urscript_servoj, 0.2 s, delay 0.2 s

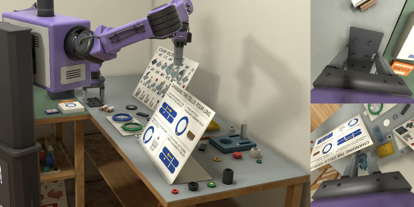R joints 156 65 36 115 80 108 -135, 432 -322 338, 0 0 -100, 68 74 0, 28. L joints 100 44 42 93 82 57 -84, 495 278 14, 0 0 -100, -92 38 0, 75. Torso joints 790. Base. Camera -912 -1469 742, 69 65 -31, 69 -72 4
servoj([2.7179, 1.1384, 0.6288, 1.9992, 1.3908, 1.8886, -2.3561]) # right
rq_move(178) # right
servoj([1.7435, 0.7634, 0.7277, 1.6295, 1.4231, 0.9886, -1.4608]) # left
rq_move(51) # left
set_torso([0.790])
set_base([0.000, 0.000, 0.0000])

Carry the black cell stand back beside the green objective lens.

servoj([2.7192, 1.1397, 0.6281, 2.0002, 1.3898, 1.8893, -2.3563]) # right
servoj([1.9564, 0.8391, 0.7130, 1.7594, 1.4392, 1.1514, -1.5258]) # left
rq_move(81) # left
set_base([0.000, 0.000, 0.0003])
